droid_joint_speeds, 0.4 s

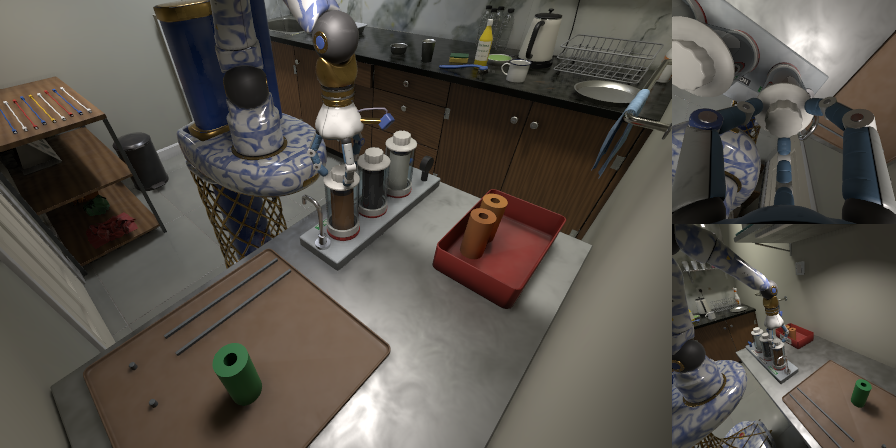R joints 36 8 33 122 -5 51 89, 410 -29 203, 0 0 -100, 3 -100 0, 55, tips 0 -36 147, 30 18 146, -31 18 147. Torso joints 578. Base. Camera 818 -453 582, -53 52 -67, 73 69 -4

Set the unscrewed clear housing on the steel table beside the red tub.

[-0.05, 0.00, -0.05, 0.00, 0.00, 0.00, 2.05, 0.61, 0.000, 0.000, 0.000, 0.000, 0.000, 0.000, 0.000, 0.000, 0.000, 0.001, 0.000, 0.000, 0.000]
